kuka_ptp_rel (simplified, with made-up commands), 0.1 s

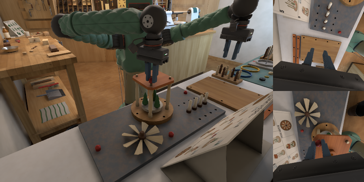R joints 113 32 -101 81 -71 94 -78, 885 -151 1033, 0 0 -100, -81 -59 0, 20. L joints 124 43 -110 92 114 -93 -24, 816 253 1070, 0 0 -100, -93 -35 0, 31. Torso joints 471. Camera 1395 -320 1287, -85 18 -50, 22 98 -2

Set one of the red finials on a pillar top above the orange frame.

R: PTP_REL {A1 -0.13, A2 0.04, A3 -0.03, A4 0.11, A5 -0.09, A6 -0.13, A7 0.05}
R: GRIP(0.2)
